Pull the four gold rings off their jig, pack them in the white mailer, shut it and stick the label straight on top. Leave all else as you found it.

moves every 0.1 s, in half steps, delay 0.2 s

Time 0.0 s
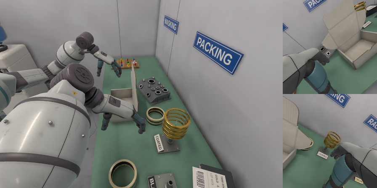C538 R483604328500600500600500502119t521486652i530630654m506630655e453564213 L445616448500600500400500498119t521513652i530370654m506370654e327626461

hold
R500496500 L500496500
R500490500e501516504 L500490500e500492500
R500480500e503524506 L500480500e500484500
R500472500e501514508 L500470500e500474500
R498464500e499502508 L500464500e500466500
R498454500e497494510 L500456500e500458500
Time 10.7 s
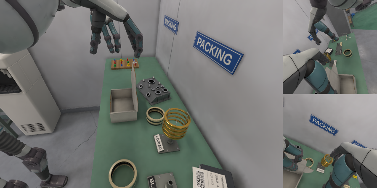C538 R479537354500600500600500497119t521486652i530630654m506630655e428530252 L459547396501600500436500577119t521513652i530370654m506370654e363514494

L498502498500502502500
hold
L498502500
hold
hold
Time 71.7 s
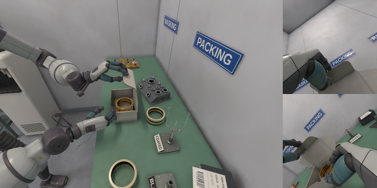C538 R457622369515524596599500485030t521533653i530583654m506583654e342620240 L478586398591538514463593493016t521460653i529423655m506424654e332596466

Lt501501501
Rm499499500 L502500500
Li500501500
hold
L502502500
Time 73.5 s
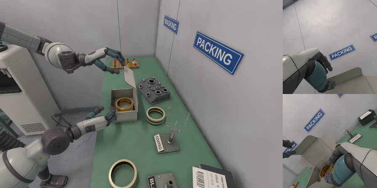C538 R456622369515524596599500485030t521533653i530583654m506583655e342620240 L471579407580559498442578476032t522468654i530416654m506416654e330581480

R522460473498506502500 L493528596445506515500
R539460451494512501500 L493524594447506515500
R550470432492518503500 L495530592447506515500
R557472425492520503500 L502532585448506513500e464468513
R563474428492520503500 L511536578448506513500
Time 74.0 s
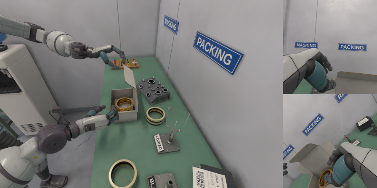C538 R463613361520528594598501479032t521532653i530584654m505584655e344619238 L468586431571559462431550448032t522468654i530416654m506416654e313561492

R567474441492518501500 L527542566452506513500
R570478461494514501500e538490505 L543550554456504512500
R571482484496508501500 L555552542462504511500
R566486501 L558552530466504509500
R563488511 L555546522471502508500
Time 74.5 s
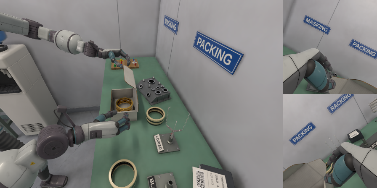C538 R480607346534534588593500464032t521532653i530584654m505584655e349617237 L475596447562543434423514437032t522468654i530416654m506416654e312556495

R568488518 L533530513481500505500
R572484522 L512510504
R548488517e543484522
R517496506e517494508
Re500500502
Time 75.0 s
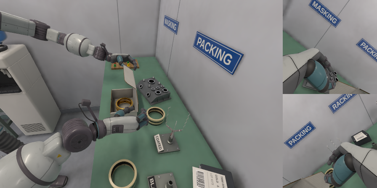C538 R498603350534534588593501464032t521532653i530584654m506584655e365613243 L484603451559533426422499438032t522468654i530416654m506416654e323557494

hold
hold
hold
R500504500 L500502500
R500504498 L498502500
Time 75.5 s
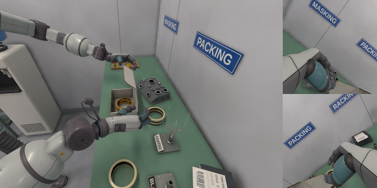C538 R499603350534534588593500464032t521532653i530584654m506584655e367612244 L484603450559534426422499438032t522468654i530416654m506416654e323557494

R500504498
L498502500
hold
hold
R497498520 L503498480
R494496540 L506498460
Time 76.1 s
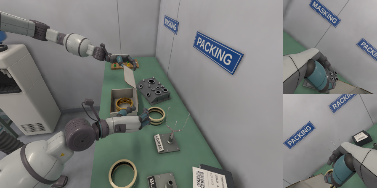C538 R499603350534534588593500464032t521532653i530584654m506584655e367612244 L484603450559534426422499438032t522468654i530416654m506416654e323558494

R492498545 L506500456
R493500537e499510534 L505500462
R495500538e502508531 L505500462
R495498536e502508531 L505500464
R497500524e499506520 L503500478
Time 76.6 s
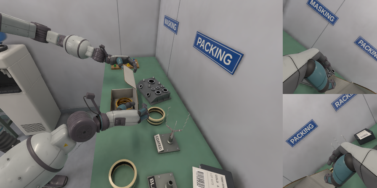C538 R498603358534534588593501464032t521532653i530584654m506584655e367614252 L485603442559534426422499437032t522468654i530416654m506416654e324561492

Re499502508 L501498492
hold
Rt500503500i500499500m500498500 Lt500497499m500501500
Rt500506500i500496500m500494500 Lt500494499i500504500m500504500
hold
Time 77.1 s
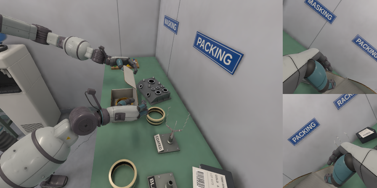C538 R497603363534534587593500464032t521532653i530584654m506584655e367615256 L485603437559534426422499438032t522468654i530416654m506416654e325564491

Rt500505500i500496500m500494500 Lm500504500
Rt500505500i500496500m500494500 Lt500498500i500504500m500505500
Rt500505500i500496500m500494500 Lt500498500
Rt500505500i500495500m500494500 Lt499498500i500504500m500505500
Rt500505500i500495500m500494500 Lt499497500i500504500m500505500
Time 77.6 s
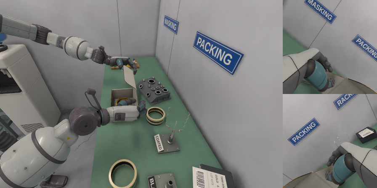C538 R497603363534534588593500464016t522540653i530578655m506575655e367615256 L485603437559534426422499438020t522462653i530421654m506422654e325563491

Rt500505500i500495500m500494500 Lt500497500i500504500m500505500
Rt500501500i500495500m500499499 Lt500497500i500504500m500505500
Ri500495500 Lt500497500i500504500m500505500
Rt500500499i500495500 Lt500497500i500504500m500505500
Ri500495500 Lt500497500i500504500m500501500
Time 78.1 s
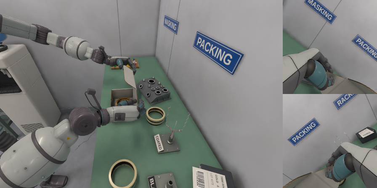C538 R497603363534534588593500464006t522544654i530570655m505571655e367615256 L485603437559534426422499438009t521458653i530427654m506429655e325563491

Rt500507498i500498499m501497499 Lt500501500i500504500
Rt501512497i499496498m501496499 Li500505500
Rt501516496i499494497m500494498 Lt500499500i500501500m500502499
Ri499493497 Lt500493499i500502499m500503499
Ri500492497m500494497 Lt501488497i500504498m500505498
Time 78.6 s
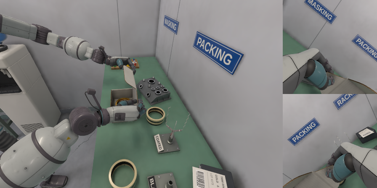C538 R497603363534534588593500464001t522547653i530566654m506571655e367615256 L485603437559534426422499438006t521458653i530434655m506431655e325563491

Lt501486496i500506497m500506498
Lm500506497
Lt501487496i499506497m500506497
Li499506498
hold
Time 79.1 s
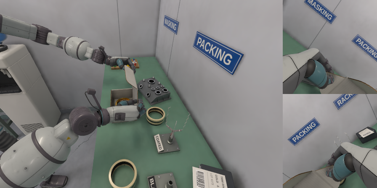C538 R497603363534534588593500464000t521548653i530566654m506570654e367615256 L485603437559534426422499438000t521454653i530435653m506432654e325564491

R496500499500504500500 L498502500500498500500
R484500502500514500500 L487502492500488500500
R469500504500526500500e433542573 L473502488500476500500
R461500505500532500500e426542581 L464504485500468500500e441600443
R463502507498532500500e433532575 L464504481500466500500e445606430
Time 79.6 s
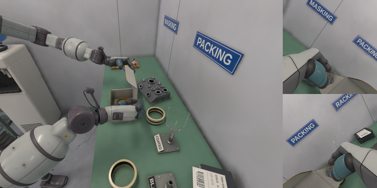C538 R496603363539534585591501458000t522548653i530566654m506570654e364617259 L484603437563534430425499433000t521454653i529435654m505432654e324566490

R466502513500532500500e444524571 L471506478500468500500e454602423
R467504518500532500500e454516566 L475506474500470500500
R467506522500532500500e461512561 L476508470498470500500
R468506526500530500500e472508555 L476508470498470500500
R470506526500526500500e486504540 L480508469500474500500
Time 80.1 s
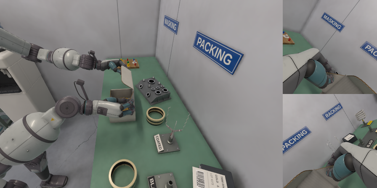C538 R487603364562535571575500434000t521549653i530566654m506570654e348625277 L476603433580534450447500415000t522453653i529435653m505432654e311590473

R474508529500520500500e499500524 L484510468500478500500
R478508529500518500500e510496518 L487510466500482500500
R478510529498516500500e514494514 L487512464498484500500
R475510531498516500500e519494511 L487514466498484500500
R477512531500514500500e521494509 L489514466498484498500
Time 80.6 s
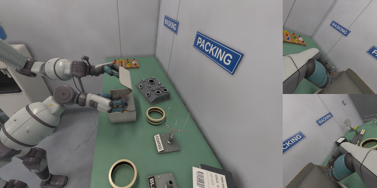C538 R480605369576534556560500420000t522548653i530567654m506568653e345626285 L471605427588534468466500406000t522453653i529434654m505434653e307608453

R480518526502512498500i499492497m500499500e516496504 L490518470499488496500t498488496m501502499
R481522520503506494500e508498497 L487524476499494494500
R480528513503502494500e507500479 L484530484499498494500
R479532507505498493500e500502472 L484534488497500492500
R483534504505496493500e489504474 L485534490497502492500
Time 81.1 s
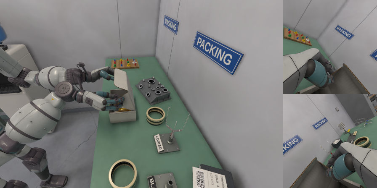C538 R474608373583529547550500413001t522548653i529570655m506568654e348625287 L467608421593529478477499403001t523454653i530432654m506434653e304618437

R483534504505496493500e482506481 L485536492497504492500
R486534502505496493500e482506481 L486536496497504490500
R486536500505496493500e484506482 L488538498497502490500
R488536498505498491500e486504482 L490534499497502490500
R490534499505498493500 L492534499497502492500e475514436
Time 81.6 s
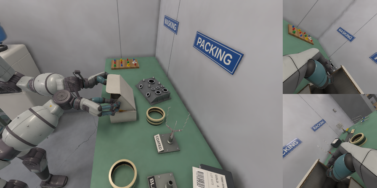C538 R470615372585520548549500413001t521548653i529570655m506568654e345626281 L462615421596519478477500403001t521454653i530432654m506433654e294621427

R494524499503496496500 L496524497497502494500
hold
Ri500488496 Lt501489496i500509496
L502504498
Rt502509497i500492497
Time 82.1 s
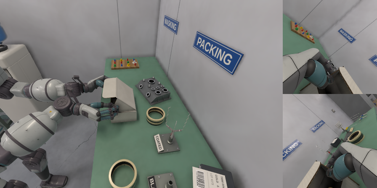C538 R468619371586513550550500413000t521548653i529569655m506569654e343626278 L460619421597513478477499403000t520454653i530433654m506433654e289624414

Rt500503499i500497499m500499500
Rt499500500i499500500m500501500
Rt500499500i499501500
Ri499501500m500501500
R501502504t500499500i500501500m500502500 Lt502488496i499510497m500503499
